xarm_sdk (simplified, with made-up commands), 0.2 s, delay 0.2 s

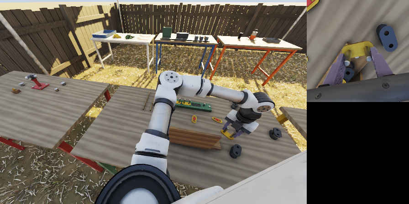R 386 -510 110, -1 -1 -100, -95 -32 2, 48. Base. Camera 248 -25 618, 67 -22 -71, -31 -95 0
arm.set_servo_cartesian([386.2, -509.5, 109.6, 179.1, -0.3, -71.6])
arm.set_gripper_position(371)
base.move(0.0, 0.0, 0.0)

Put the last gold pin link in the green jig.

arm.set_servo_cartesian([509.5, -515.0, 121.8, 179.4, -0.3, -50.1])
arm.set_gripper_position(293)
base.move(0.0, -0.1, 0.0)
